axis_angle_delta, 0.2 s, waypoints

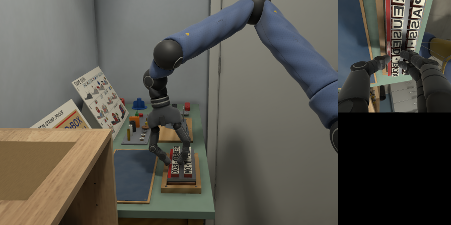R 540 -523 72, -15 18 -97, -89 40 22, 22, tips 0 -22 177, 15 23 179, -15 22 178. Base. Camera 875 383 523, -32 -90 -29, -94 34 -1

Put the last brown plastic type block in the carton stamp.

position: 0.0 0.0 0.0; rotation: 0.11 -0.98 0.17 0.1; gripper: 2.6; thumb: 0.0 -0.2 0.0; index: 0.0 0.2 0.0; middle: 0.0 0.1 0.0
base: 0.0 0.0 0.0
